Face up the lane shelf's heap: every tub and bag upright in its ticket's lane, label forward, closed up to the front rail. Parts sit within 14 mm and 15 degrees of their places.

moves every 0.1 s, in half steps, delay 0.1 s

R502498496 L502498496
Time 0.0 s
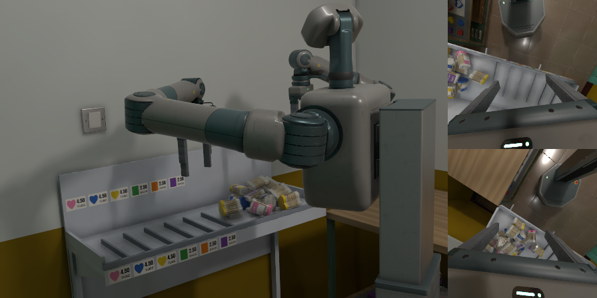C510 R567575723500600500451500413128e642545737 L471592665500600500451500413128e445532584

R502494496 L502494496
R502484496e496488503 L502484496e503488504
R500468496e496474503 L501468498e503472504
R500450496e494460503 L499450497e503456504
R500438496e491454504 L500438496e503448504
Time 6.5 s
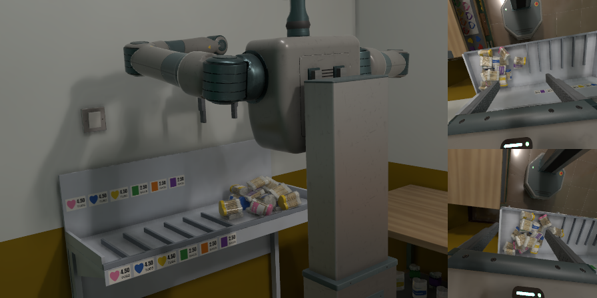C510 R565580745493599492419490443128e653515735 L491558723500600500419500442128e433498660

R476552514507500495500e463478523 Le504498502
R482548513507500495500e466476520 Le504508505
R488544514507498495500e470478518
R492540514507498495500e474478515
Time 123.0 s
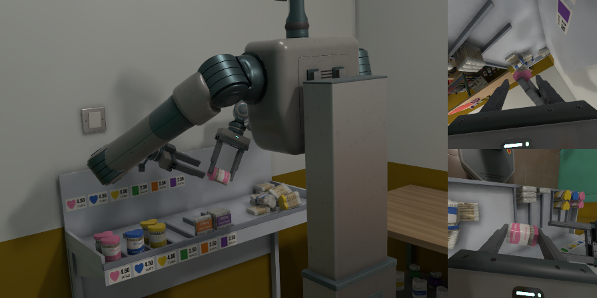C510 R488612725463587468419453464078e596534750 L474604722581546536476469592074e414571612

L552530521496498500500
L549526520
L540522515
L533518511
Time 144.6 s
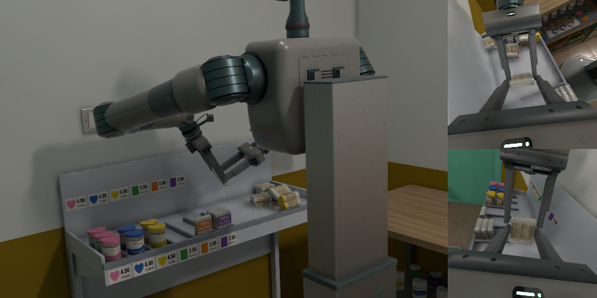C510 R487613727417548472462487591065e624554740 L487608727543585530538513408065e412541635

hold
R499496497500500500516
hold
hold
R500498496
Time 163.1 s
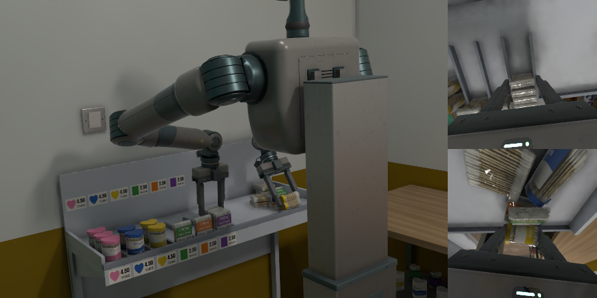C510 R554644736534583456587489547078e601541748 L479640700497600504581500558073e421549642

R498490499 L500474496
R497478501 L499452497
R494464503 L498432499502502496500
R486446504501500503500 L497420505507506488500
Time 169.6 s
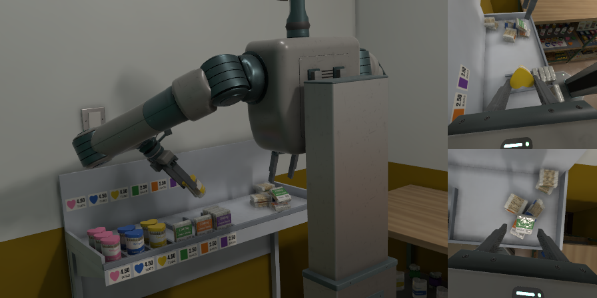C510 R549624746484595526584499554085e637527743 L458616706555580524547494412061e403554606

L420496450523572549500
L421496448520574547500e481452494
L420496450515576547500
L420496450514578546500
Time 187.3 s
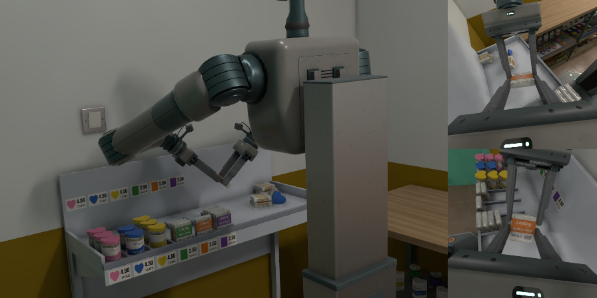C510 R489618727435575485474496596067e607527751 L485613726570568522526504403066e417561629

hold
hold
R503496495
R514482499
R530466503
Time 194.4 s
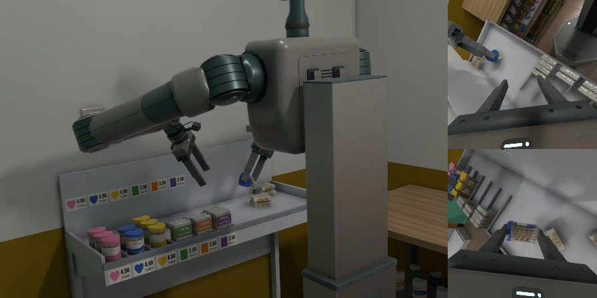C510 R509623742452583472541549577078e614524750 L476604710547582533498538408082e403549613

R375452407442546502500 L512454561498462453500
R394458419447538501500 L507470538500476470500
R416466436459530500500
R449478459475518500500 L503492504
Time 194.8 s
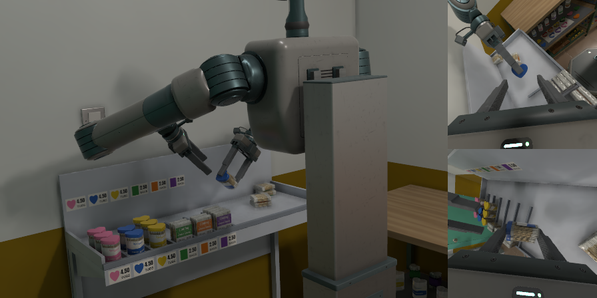C510 R491617729444573460556568548078e604528751 L477599718557571541521535409082e405553613

R475488479488510500500 L504496497
hold
L504498497500500500500
hold
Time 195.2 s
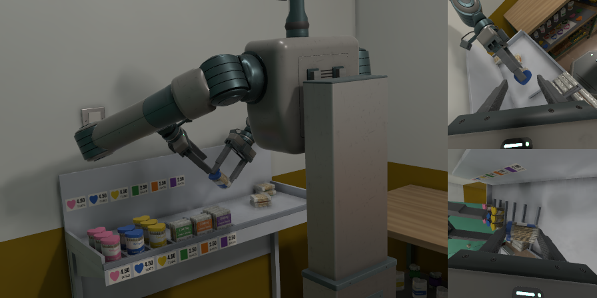C510 R488616726443571459558571541078e602528751 L478598718557571541522536409082e405553612

hold
hold
hold
R504498497
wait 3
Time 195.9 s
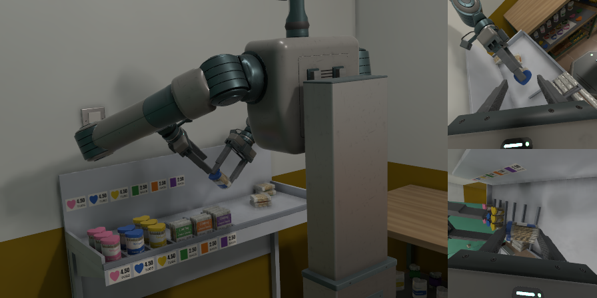C510 R488616727443571459557571542078e603529751 L478599718557571541522535409082e405553612

hold
L511512504502502501500
L521524511505506503491
L532540520506508501500
L537544525506508501500
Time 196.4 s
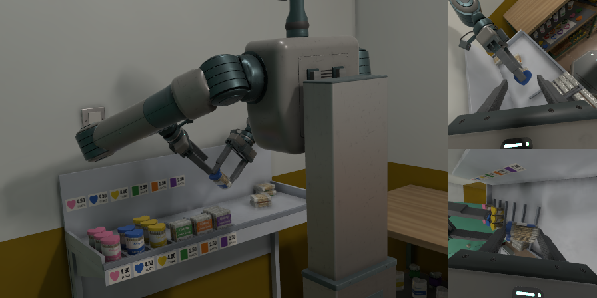C510 R488616726443571459557570542078e603529751 L480601720558571541520537409072e407555614

L539544525
L536540522504502502500
L532534517
L525526513
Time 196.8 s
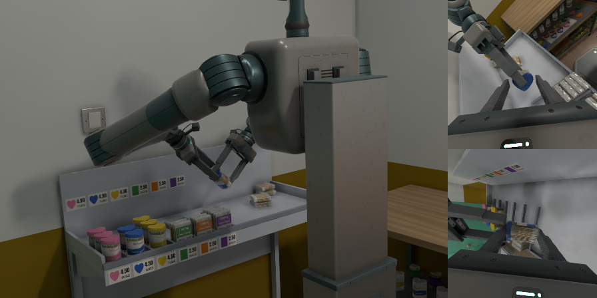C510 R488616727443571459557571542078e603529751 L485608724559570541517539409073e411560619

hold
L508506502500500500486
hold
hold
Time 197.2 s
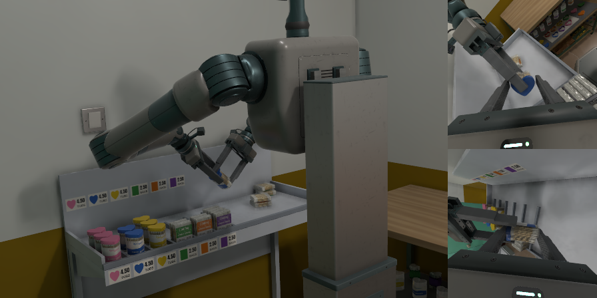C510 R488616727443571459557571542078e603529751 L488611726558570541517539410060e412561620

hold
R500498496500500500516
hold
hold
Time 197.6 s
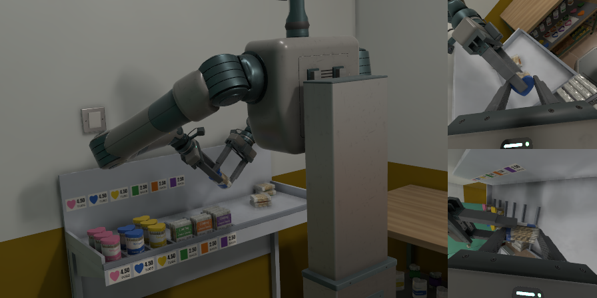C510 R488616727443571459557571541094e603529751 L488611726558570541517539410060e413561620

hold
R503496499
R512482507
R527466517
R550452534503502495500e543458501
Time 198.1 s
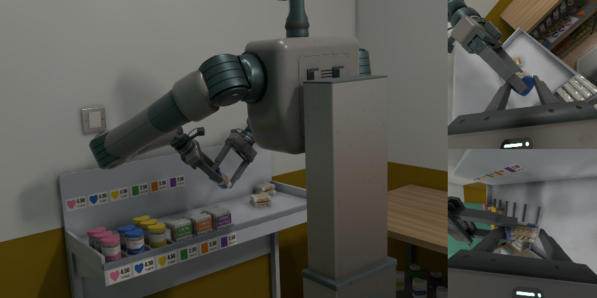C510 R489614728443571459558571541094e604528751 L488611726558570541517539410060e413561620

R571452550506506485500 L498498495498498499500
R588478564513512468500 L484498487491490500500
R596512575521520452500 L464500474480480498500
R602546580529526438500e463416505 L434502455467464498500
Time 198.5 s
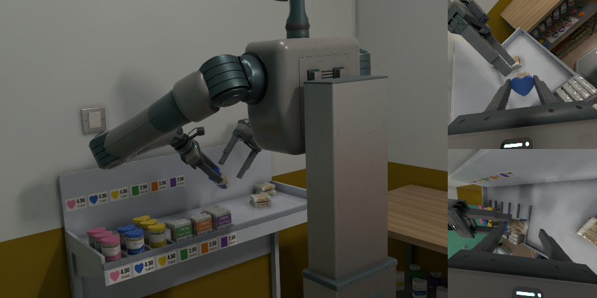C510 R502610737450580466568560541094e610516751 L486611724557572541521535409060e411561619

R605566584535532431500e454444505 L406504438453450495500
R607572588539536428500e447484505 L389504424446438495500
R605572587543536430500e454514505 L383504418442432494500
R592558577541532441500e457534504 L381504417443430496500e460450449
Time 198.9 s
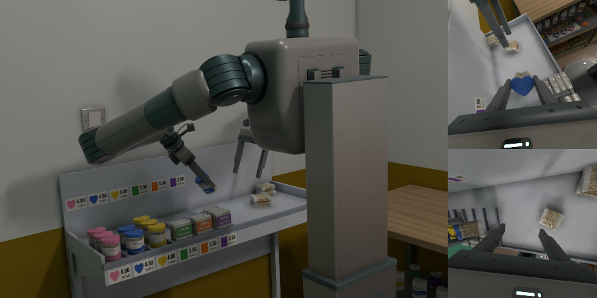C510 R518621751480597490591522535094e604509752 L470612714547581536549510413060e405554611

R575546563534526455500e464542503 L380504419445426497500
R547526539522518471500e474530502 L380502419445424500500e478466470
L379504416449422502500e471458452
R509504505 L380504414451422506500
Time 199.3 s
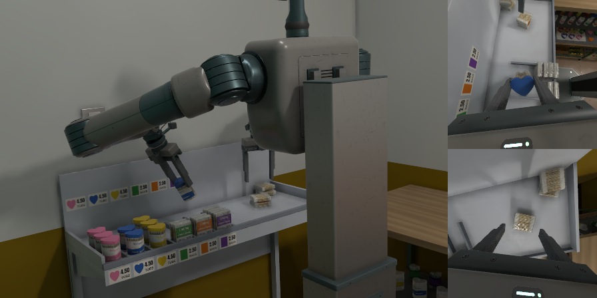C510 R528627759500600506597499525094e601514752 L451613701535590526580486442060e399548603

L378502415455420507500
L379502416459418509500
L378502418460416510500
L378502418466414513500
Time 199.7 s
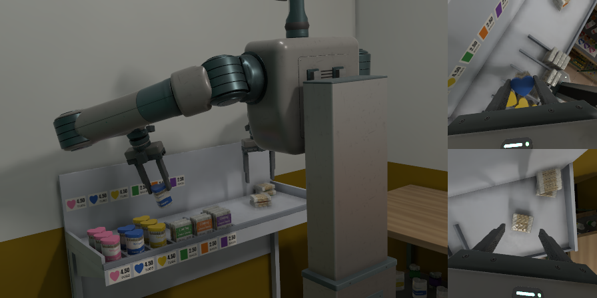C510 R528627760501600506597498525094e600514752 L431614688521596517597481487060e395541594

L379500416466414516500
L381500417472414519500
L386498420474418518500
L400498432479430518500
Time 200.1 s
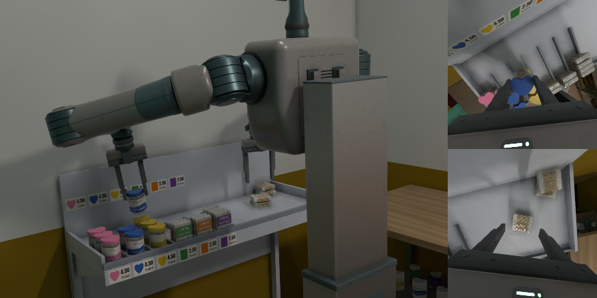C510 R528627760501600506597498525094e600514752 L412614675507599507593491535060e393538586

L422498446483444514500e495484484
L453498465490464510500
L478498481
hold
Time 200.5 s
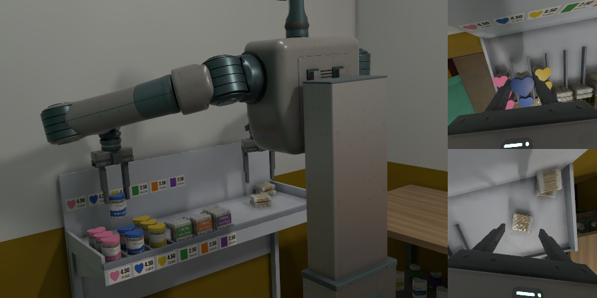C510 R528627760501600506597498525094e600514752 L402614668500600501581499558060e393536583

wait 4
L502498501
L504498502
hold
hold
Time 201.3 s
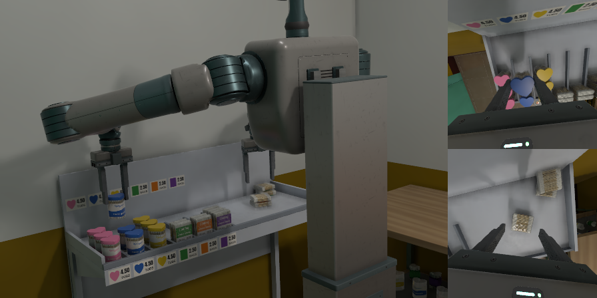C510 R528627760501600506597498525094e600514752 L402614668500600500581500559060e393536584

hold
R500514496505500498500 L502518496500504500500
R500532496508502498500 L504542493499506502500
R500558496509502496500 L504574493499506502500
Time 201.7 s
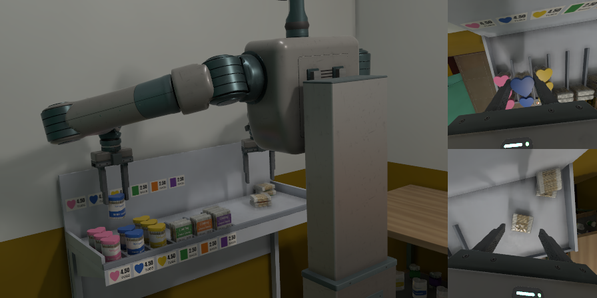C510 R528628759501600508597497525094e599515752 L402617668500600500582500557060e393537584

R500572500507502495500 L504594493499506502500
R503576504 L506596494
R504570505 L506588494
R505554503 L507566492
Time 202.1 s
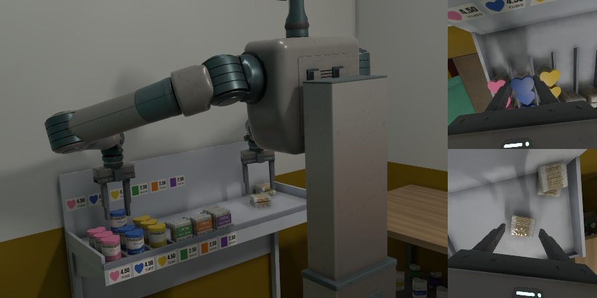C510 R528640760504599511597494524094e594523752 L402632667499600500583501555060e395544585

R504536502502500501497 L507546490
R504520502 L508528489
R501508498502500501497 L507516490
hold
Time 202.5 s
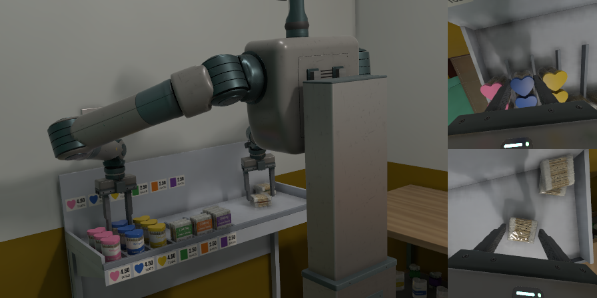C510 R528645760503599512597494524088e594526751 L403638666499600500583501555060e396547584

R501500498500500500497 L505502496500500500506
hold
R503498499500500500497
hold
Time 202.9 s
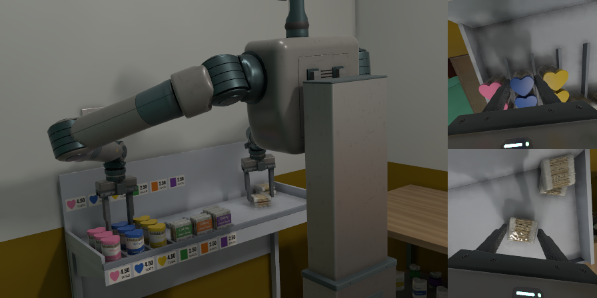C510 R528645760504599512597494524082e593526751 L403639666499600500583501555066e396547584

R503498499500500500497
hold
R501498498500500500497
hold
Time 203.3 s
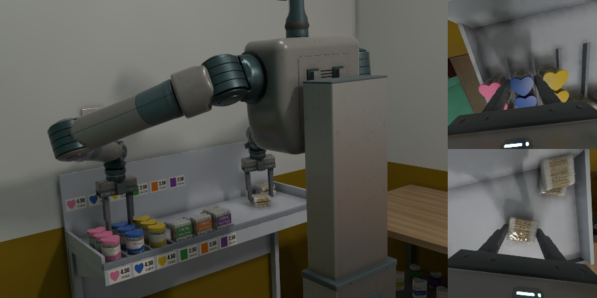C510 R528645760504599512597494524076e594526751 L403639666499600500583501555066e396547584

R501498498500500500497
hold
R503498499500500500497 L501496498
R501494498 L501488498
R502488496502500501497e497494501 L501476498
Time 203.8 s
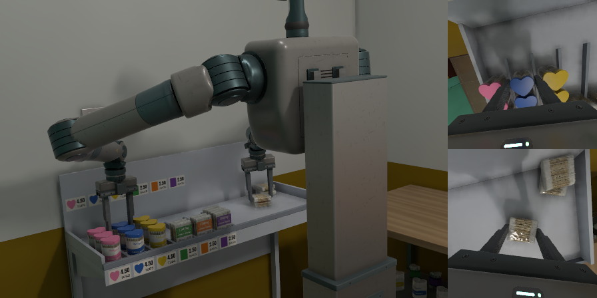C510 R528645760504599512597494524075e593526751 L403639666499600500583501555066e396547584

R502476496e499484502 L503454499
R502462496499502502500e501474503 L506434501503502499500
R498444495498506504500 L518422510507512495500
R494434490494512506500 L534422521514524492500
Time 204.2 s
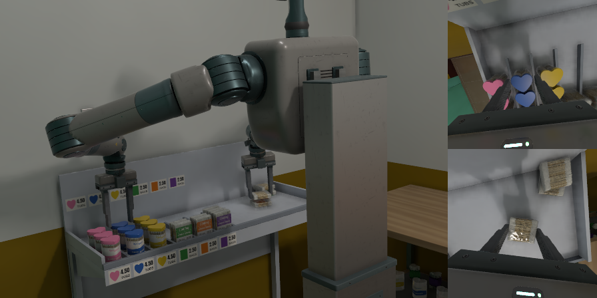C510 R528641760503599512597494523075e595522752 L404630666499600501584500554066e394543583

R484438480488526514500 L560438537524540486500e493478492
R473450474481542522500 L579454552530554482500
R465466467475558530500 L595468561538564480500
R459474466472568535500 L602474564543570480500
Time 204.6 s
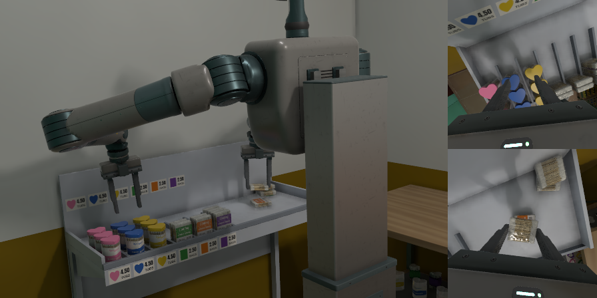C510 R524632757495600504600505504075e601520752 L414622673510598514595486529066e394540581

R457480465468572537500 L603476565548570483500
R456480464465572535500e552528492 L603474565551570487500
R457480463460572533500e546530491 L603472565554566488500
R455480462454570530500e541530491 L605472566557566492500
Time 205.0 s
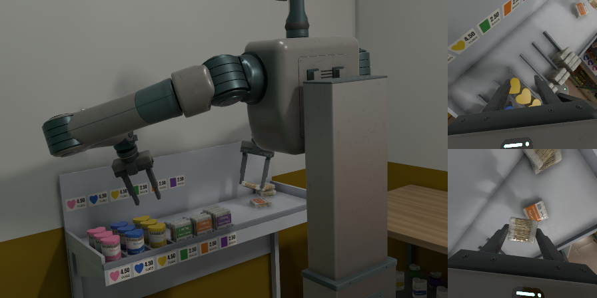C510 R517629751474596491590521462075e610524751 L431618684527591533596476486066e394544580

R455480462451568528500e535536490 L603472565559562496500
R456478464449568527500e534540489 L602472564563560498500
R456478464445566525500e532540488 L602470564565556501500
R458476464442564523500 L602468564569554503520
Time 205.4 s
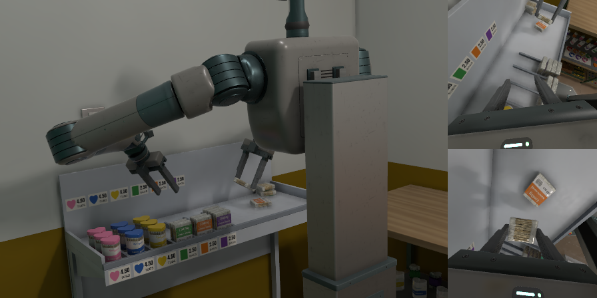C510 R510626745455587479566516426075e616529749 L447614695543576549584486448066e397550580

R457476463438558518500 L603468563570550506500
R458474464434556517500 L601468562573548508500
R458476464431552515500 L599470561574544511500
R458476464429550514500 L594470558573538512500
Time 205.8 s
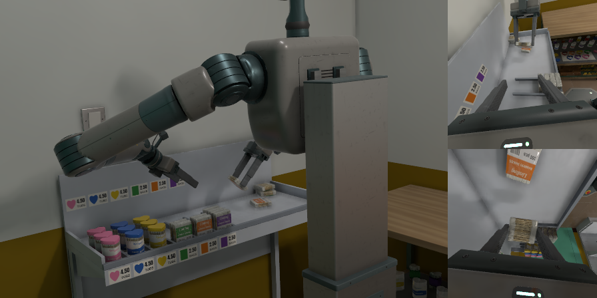C510 R503623739439572468538491408075e620537747 L463609705555557561567514427086e401560583

R458474464427548513500 L581472548565532510500
R458472464424544511500 L564476537551524507500
R461472463421540507500 L540484522532514504500
R461472463419534506500 L521492511517506502500
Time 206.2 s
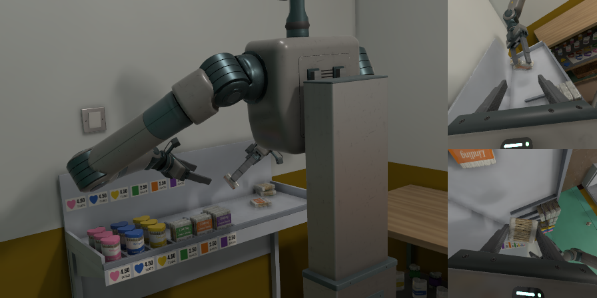C510 R496619734426553459516454413075e621547743 L474605713563540567554540426086e407570586

R460472465417530505500
R461472467420528504500
R468476471430522503500
R476480478445518504500
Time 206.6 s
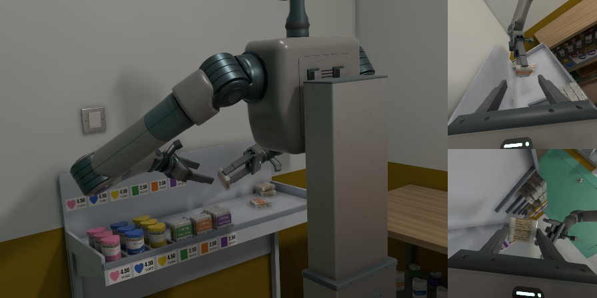C510 R490615729418532452505421439075e620557740 L475605713563538568553542427086e408571586

R485486485467512502500
R493492492483506502500
hold
hold
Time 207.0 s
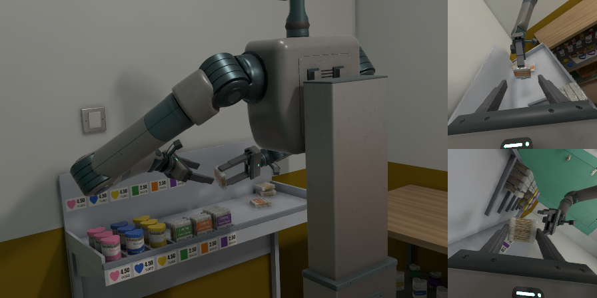C510 R488614727415524452503412452075e620561738 L475605713563538568553542427086e408571586

hold
L507494499494498511500
L515490501489496519500
L523482503484492530500
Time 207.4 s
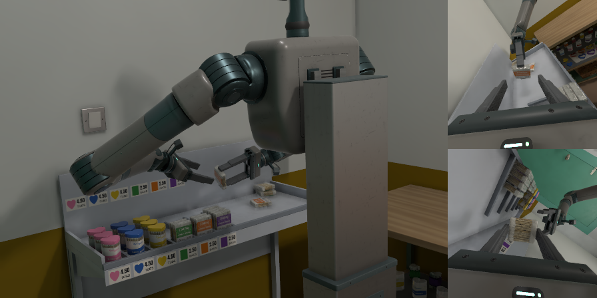C510 R488614727415524452503412452075e620561738 L476605713561542567552543426086e406568588

L527482505481490535500e483450561
L527478508479488539500e495464572
L529474509474484547500e509470601
L533468511470482554500
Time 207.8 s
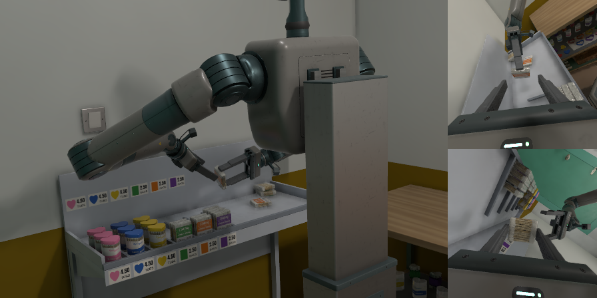C510 R488614727415524452503412452075e620561738 L480602715547561564547544424086e404562599

L534464512467480562500
L533462511464480562500
L528464506468484555500
L523472503473488545500
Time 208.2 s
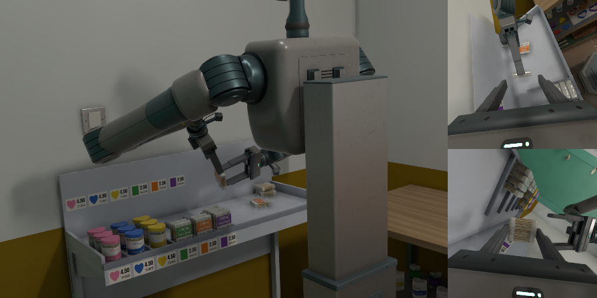C510 R488614727415523452503412452075e620561738 L486597717517582554541544420086e411554625

L515494506482492529500
L508518511490496515492
L503542520
L500554525
